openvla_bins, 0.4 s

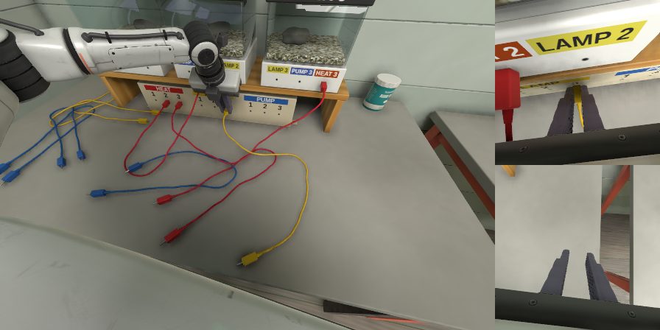R 462 10 249, 11 30 95, 96 22 -18, 30. L -72 -194 613, 9 20 98, 98 15 -12, 13. Base. Head 16 51. Camera 414, 0 -63 -78

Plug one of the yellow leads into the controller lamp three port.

128 128 128 128 128 128 61 127 133 123 124 128 128 1 128 128 128 128 128
